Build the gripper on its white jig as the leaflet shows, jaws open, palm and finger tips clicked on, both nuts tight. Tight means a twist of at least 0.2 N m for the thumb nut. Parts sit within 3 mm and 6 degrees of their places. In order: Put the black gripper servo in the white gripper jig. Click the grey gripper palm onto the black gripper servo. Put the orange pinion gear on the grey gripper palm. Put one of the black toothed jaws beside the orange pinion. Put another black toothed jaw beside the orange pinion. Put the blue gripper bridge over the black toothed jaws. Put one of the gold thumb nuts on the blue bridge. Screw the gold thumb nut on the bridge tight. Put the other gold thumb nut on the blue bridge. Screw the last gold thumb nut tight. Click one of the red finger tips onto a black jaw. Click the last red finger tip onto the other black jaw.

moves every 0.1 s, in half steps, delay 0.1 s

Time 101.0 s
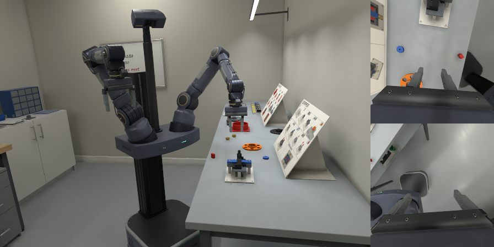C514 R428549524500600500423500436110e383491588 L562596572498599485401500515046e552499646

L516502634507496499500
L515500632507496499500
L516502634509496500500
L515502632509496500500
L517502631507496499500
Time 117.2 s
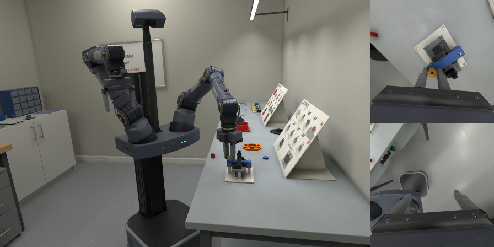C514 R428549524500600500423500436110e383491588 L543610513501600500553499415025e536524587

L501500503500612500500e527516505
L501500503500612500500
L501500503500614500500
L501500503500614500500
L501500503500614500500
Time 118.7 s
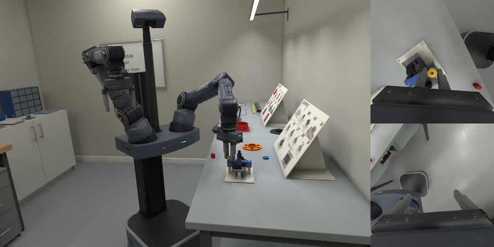C514 R428549524500600500423500436110e383491588 L544610514500600500446500584025e549535590

L501500503500614500500
L501500503500614500500
L499500502500614500500
L499500502500616500500e511518501
L501500503500614500500
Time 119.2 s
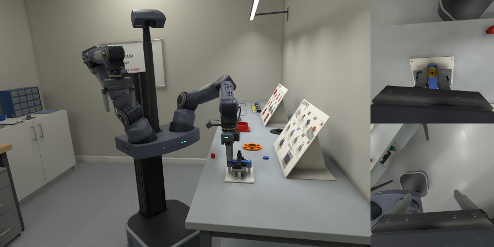C514 R428549524500600500423500436110e383491588 L544610513500600500544500590025e552538590

L501500503499614502500
L499500502500606500500
L499500502500570500500
hold
hold
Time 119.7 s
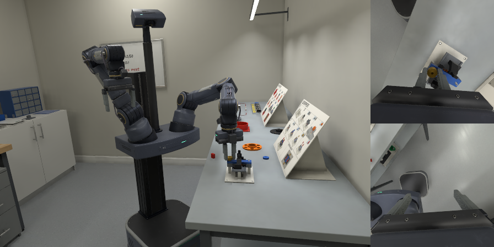C514 R428549524500600500423500436110e383491588 L544610513501600500598499520025e553541590

hold
L501500503500500500510
L501500503500500500508
hold
hold
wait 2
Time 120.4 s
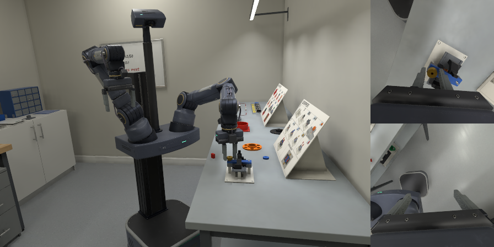C514 R428549524500600500423500436110e383491588 L544611513500600500598500519033e553541590

L499498502500476500500
L499498502500432500500e497498501
L499498502500398500500
L501498503500388500500
L499496502498386499500
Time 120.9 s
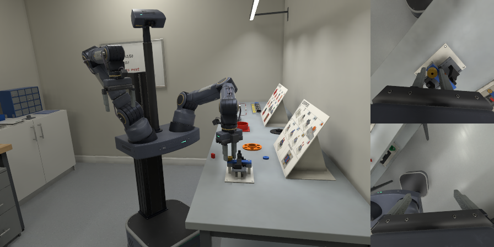C514 R428549524500600500423500436110e383491588 L544611514500600501582500557033e553540590

L499498502498386499500e496490500
L501498503500386500500
L501500503500384500500
L499498502500388500500
L498498504500386500500
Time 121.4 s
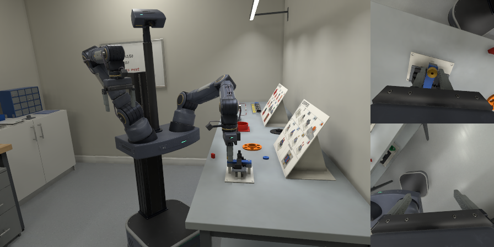C514 R428549524500600500423500436110e383491588 L544611513500600500492500600033e551537590

L501498503500384500500e492492498
L499498502500388500500
L499498502500386500500
L499496502500386500500
L501498503500386500500
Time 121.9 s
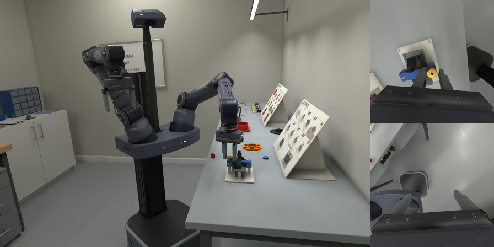C514 R428549524500600500423500436110e383491588 L544610513500600500410500544033e548533590

L501498503500386500500e489490499
L501498503500386500500
L499498502500388500500
L499498502498386499500
L501498503498386499500
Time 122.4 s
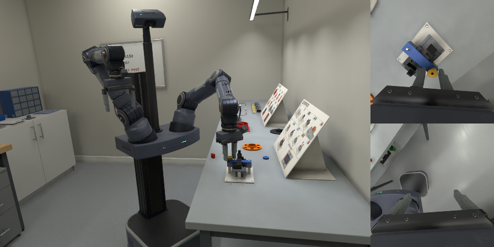C514 R428549524500600500423500436110e383491588 L544610513500600500416500445033e544530589

L501498503500386500500e487492495
L499498502500386500500
L499500502500388500500
L499498502500386500500
L501498503500386500500
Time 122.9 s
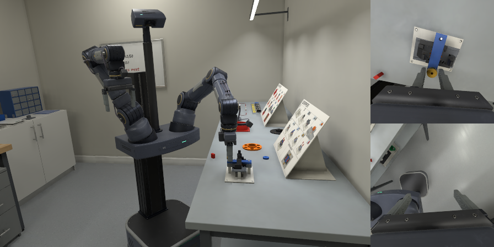C514 R428549524500600500423500436110e383491588 L543611513500600500504500400033e539526587

L501498503498388499500
L501498503498388499500e484492496
L500498504500384500500
L499500502500410500488
L499498502500454500500
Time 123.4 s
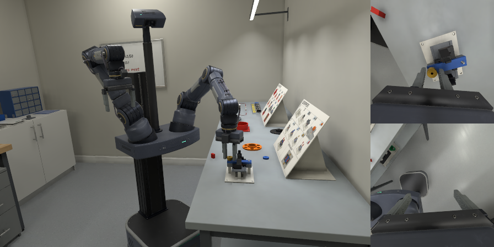C514 R428549524500600500423500436110e383491588 L544610514500600500588500453033e534524586

hold
L501498503
hold
hold
L499500502498526499495
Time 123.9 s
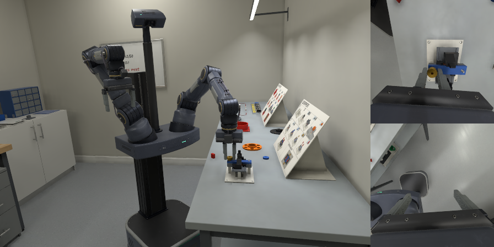C514 R428549524500600500423500436110e383491588 L544610513500600500596500472025e533523586

L499500502500568500500
L501500503500600500500
L501500503499614502500
L501500503499614502500e528514508
L501500503500614500500
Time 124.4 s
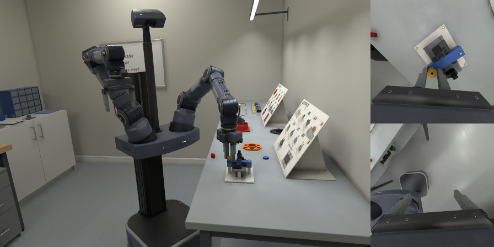C514 R428549524500600500423500436110e383491588 L544610513500600500552500415025e536524587

L501500503500614500500
L501500503500612500500
L501500503500614500500
L501500503500616500500e522516505
L501500503500614500500
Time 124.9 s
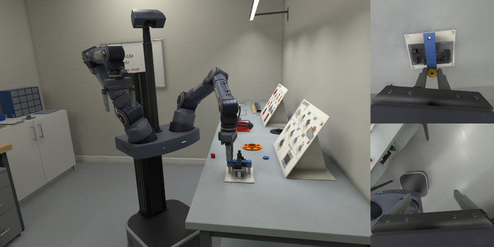C514 R428549524500600500423500436110e383491588 L544610513500600500453500412025e541527588

L501500503500612500500
L499500502500614500500
L499500502500614500500
L499500502500614500500e519520503
L499500502500614500500
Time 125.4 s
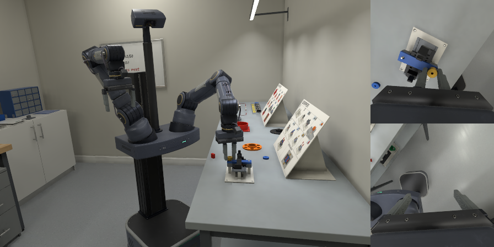C514 R428549524500600500423500436110e383491588 L544611513500600500400500495025e545531589

L501500503499616502500
L501500503499616502500
L499500502500614500500
L499500502500614500500
L499500502500614500500e512520502
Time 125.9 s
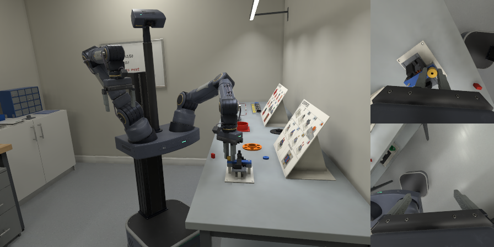C514 R428549524500600500423500436110e383491588 L544611513500600500445500584025e549535590

L501500503500614500500
L501500503500614500500
L499500502500616500500
L499500502500614500500
L499500502500614500500e511518501
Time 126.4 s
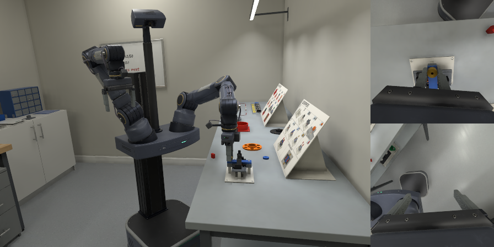C514 R428549524500600500423500436110e383491588 L544611513500600500535500594025e552538590

L501500503500612500500
L501500503499612502500
L501500503500588500500
L499500502500544500500
hold
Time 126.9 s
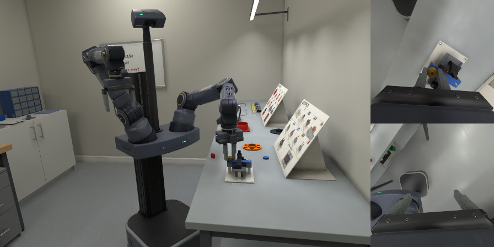C514 R428549524500600500423500436110e383491588 L544611513500600500598499521025e554541591

hold
hold
L501500503500500500510
L501500503500500500508
hold
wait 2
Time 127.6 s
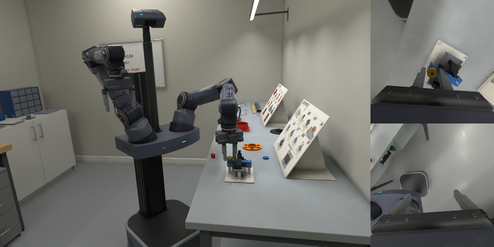C514 R428549524500600500423500436110e383491588 L544611513501600500598499519033e553542590

hold
L499498502499476502500
L499498502499432502500
L499498502500400500500e496494500
L499498502500386500500
L499498502500386500500
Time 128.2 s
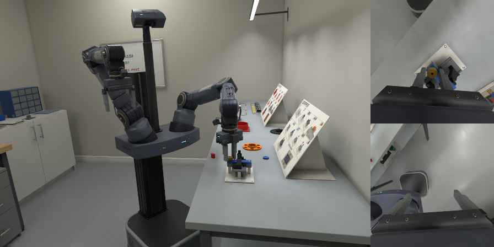C514 R428549524500600500423500436110e383491588 L544611513500600500587500549033e553540590

L499496502500386500500
L499498502500388500500e492490498
L501498503500388500500
L501498503501388498500
L499498502500384500500e490488497
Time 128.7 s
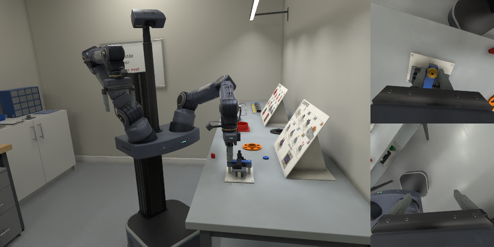C514 R428549524500600500423500436110e383491588 L544611513500600500493500600033e551537590

L499498502500384500500
L501498503500388500500
L499498502500388500500
L498498504500386500500e490490497
L501498503500384500500
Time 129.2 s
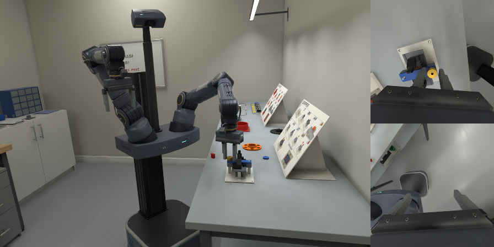C514 R428549524500600500423500436110e383491588 L544611513500600500416500554033e548533589

L501498503500386500500
L501498503500384500500
L499498502500386500500
L499498502500386500500e486490497
L501500503500388500500
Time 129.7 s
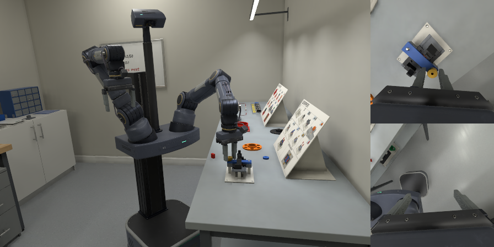C514 R428549524500600500423500436110e383491588 L544611513500600500417500445033e544530589

L501500503500386500500
L499498502498384499500
L499496502498384499500e484488496
L501498503500388500500
L501500503500388500500
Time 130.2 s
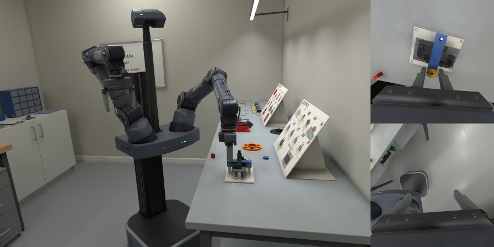C514 R428549524500600500423500436110e383491588 L543611513500600500505500400033e539526588

L499498502500386500500
L498496504500386500500
L501498503500388500500e484494496
L501500503498412499488
L501500503498454499500
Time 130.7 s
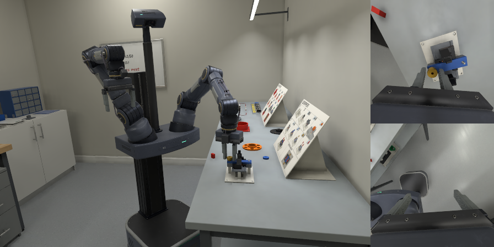C514 R428549524500600500423500436110e383491588 L544611513500600500588500453033e534524586

hold
hold
hold
hold
L501498503500526500494
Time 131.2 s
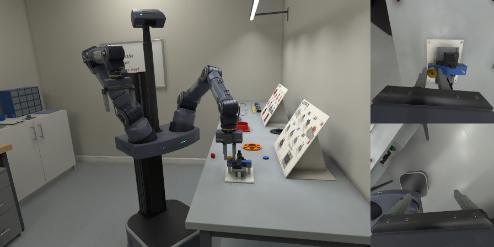C514 R428549524500600500423500436110e383491588 L544611513500600500596500472025e533523586

L501498503500570500500
L501498503500602500500
L501498503500612500500
L501498503500614500500
L501498503500614500500e525516504
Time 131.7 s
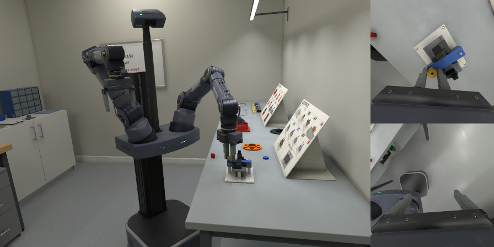C514 R428549524500600500423500436110e383491588 L544611513500600500553500415025e536525587

L499500502500616500500
L499500502500614500500
L501500503500616500500
L501498503500614500500
L501498503500614500500
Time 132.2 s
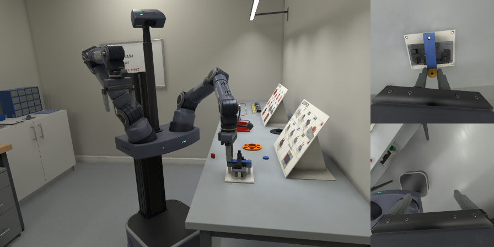C514 R428549524500600500423500436110e383491588 L544611513500600500452500412025e542528588

L501500503500612500500e521520502
L499500502500614500500
L499500502500614500500
L499500502500614500500
L501500503500612500500
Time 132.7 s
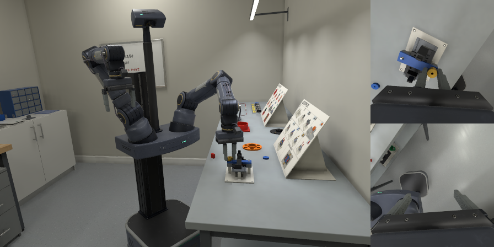C514 R428549524500600500423500436110e383491588 L544611513500600500400500495025e546531589

L501500503500616500500
L501500503500614500500e515520501
L499500502500614500500
L499500502500616500500
L499500502500616500500
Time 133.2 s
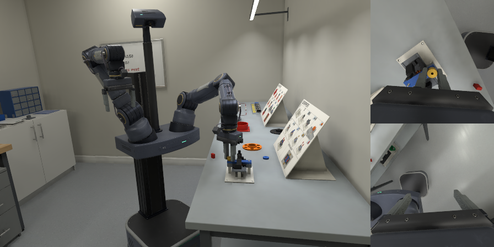C514 R428549524500600500423500436110e383491588 L544611513500600500445500584025e549535590

L499500502500614500500
L499500502500612500500e512520502
L499500502500614500500
L501500503499614502500
L501500503499614502500
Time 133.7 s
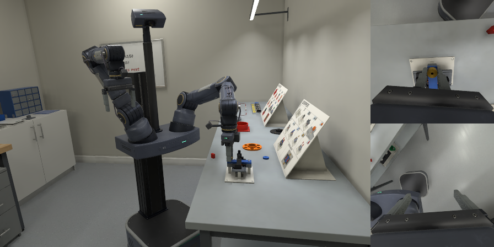C514 R428549524500600500423500436110e383491588 L544611513500600500544500590025e552539590

L501500503500616500500
L499500502500614500500e507518499
L499500502500590500500
L501500503500546500500
hold
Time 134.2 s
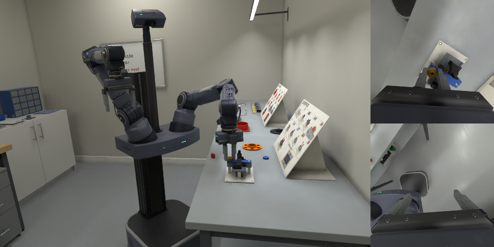C514 R428549524500600500423500436110e383491588 L544611513500600500598499520025e554542590

hold
L501500503500500500510
L501500503500500500508
hold
L499498502
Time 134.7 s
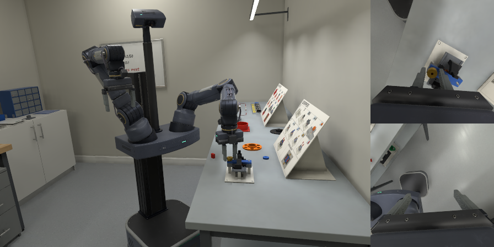C514 R428549524500600500423500436110e383491588 L544611514500600500598500518035e554542590

L499496502500492500500
L499496502500454500500
L501498503500412500500
L501498503498390499500
L499498502498388499500e496492500
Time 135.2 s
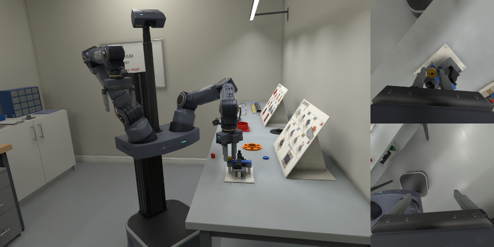C514 R428549524500600500423500436110e383491588 L544611514500600501582500558033e553541590

L497498501500388500500
L499500502500384500500
L499498502500386500500
L501498503500388500500
L501498503500388500500e494490499
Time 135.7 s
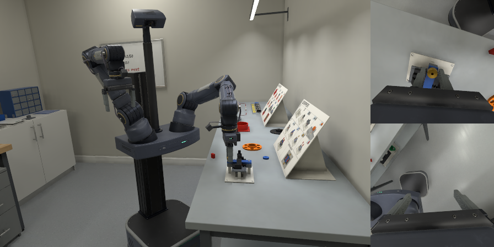C514 R428549524500600500423500436110e383491588 L544611513500600500492500600033e551538590

L501498503500388500500
L501498503500384500500
L499498502498386499500
L499498502500384500500e489490499
L499498502500384500500
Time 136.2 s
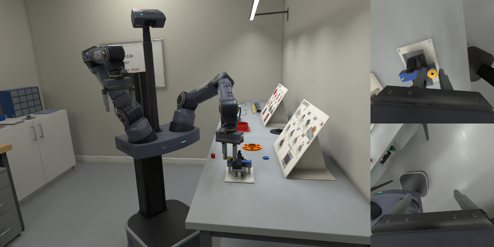C514 R428549524500600500423500436110e383491588 L544611513500600500411500545033e548534590

L501500503500384500500
L499498502500388500500
L500498504500388500500e490490497
L501498503500388500500
L501498503500388500500
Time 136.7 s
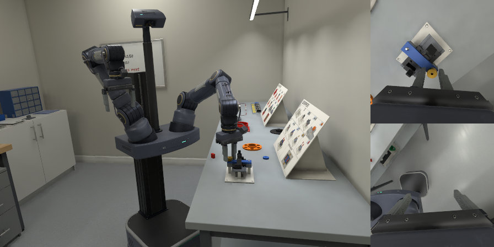C514 R428549524500600500423500436110e383491588 L544611513500600500417500445033e545531589

L499498502500388500500
L499498502498386499500
L499498502498386499500
L501498503500386500500e486492497
L501498503500386500500
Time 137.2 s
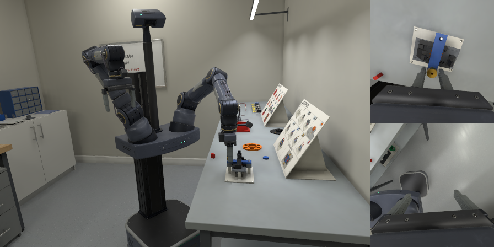C514 R428549524500600500423500436110e383491588 L543611513500600500504500400033e540527588

L501498503500386500500
L499498502498388499500
L501498503498384499500
L499498502500394500467
L499498502500434500500
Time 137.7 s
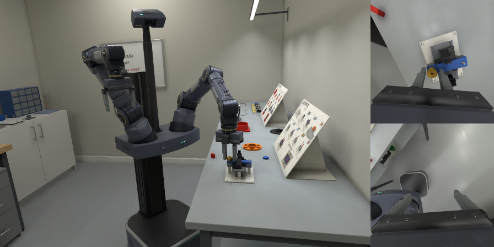C514 R428549524500600500423500436110e383491588 L544611513500600500589500454033e535524586

L500500504500476500500
hold
L501498503
hold
L501498503500510500500e509504505
L501498503500550500500e518508505
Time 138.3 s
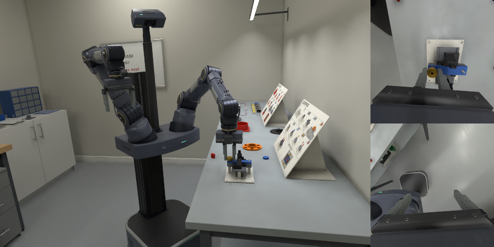C514 R428549524500600500423500436110e383491588 L544611513500600500596500472025e533524585

L501498503500592500500
L501498503500618500500
L501498503500622500500
L501498503500622500500
L501498503500622500500
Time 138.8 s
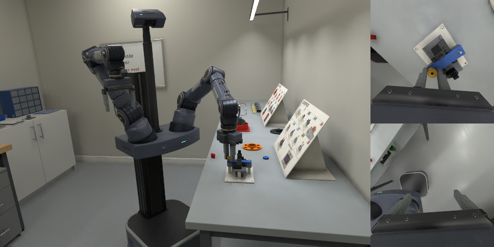C514 R428549524500600500423500436110e383491588 L543611513500600500548500412025e537525587

L501500503500624500500e526518507
L501500503500624500500
L501500503500622500500
L501500503500620500500
L501500503500620500500
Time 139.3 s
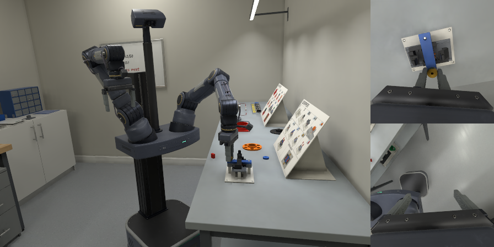C514 R428549524500600500423500436110e383491588 L544611514500600500443500418025e543529589

L501500503500620500500
L499500502500622500500e520522501
L499500502500624500500
L499500502500624500500
L499500502500620500500
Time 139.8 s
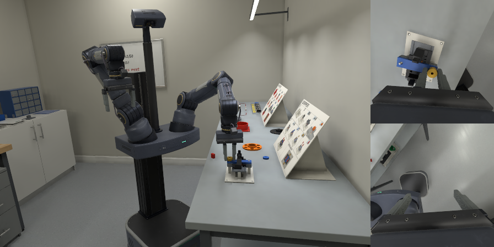C514 R428549524500600500423500436110e383491588 L544611514500600500401500514025e548533590

L499498502500622500500
L499498502500622500500
L499498502500622500500e513522498
L501498503500622500500
L501498503500622500500
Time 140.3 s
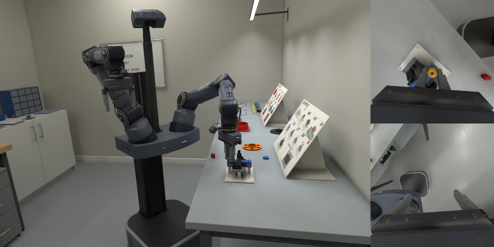C514 R428549524500600500423500436110e383491588 L544611513500600500467500595025e551537590

L499498502500618500500
L499498502500604500500
L499498502500584500500e508516502
L501500503498564499500
L499500502500548500500
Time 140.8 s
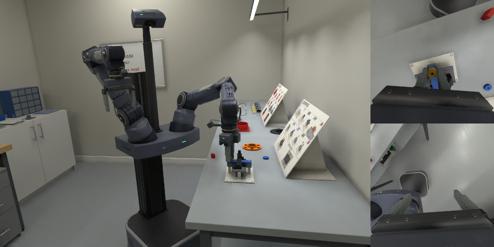C514 R428549524500600500423500436110e383491588 L544611513500600501560500580025e553540590

L499498502500534500500
L499498502500526500500
hold
hold
hold
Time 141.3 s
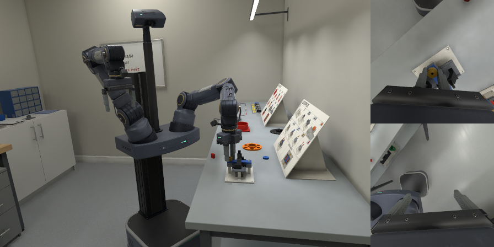C514 R428549524500600500423500436110e383491588 L544611513500600500579500561025e553541590

L499500502500504500513
hold
hold
hold
L501498503
hold
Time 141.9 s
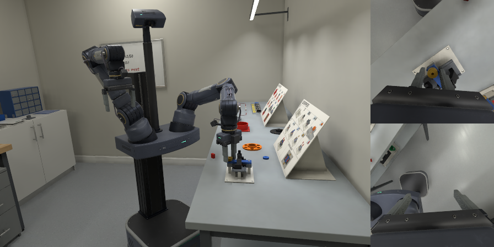C514 R428549524500600500423500436110e383491588 L543612513500600501580499559038e553541590

hold
hold
L501468503
L500438509500496500500
L502428535498480499500
L507442569500462500500
